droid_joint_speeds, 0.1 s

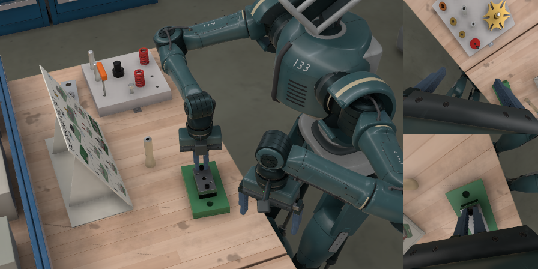R joints 76 20 -88 110 -103 92 16, 363 -15 72, 0 1 -100, -96 29 0, 12. L joints 98 82 -77 121 -77 107 -98, 337 360 244, -1 -2 -100, 66 -75 1, 110. Torso joints 428. Base. Camera 769 1204 1343, -24 -70 -67, -94 34 -3

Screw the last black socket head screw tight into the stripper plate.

[-0.13, 0.00, 0.12, 0.04, -0.12, 0.12, 2.03, 1.00, 0.00, 0.00, 0.00, 0.01, 0.00, 0.00, 0.01, 0.00, 0.000, 0.000, 0.000, 0.00]
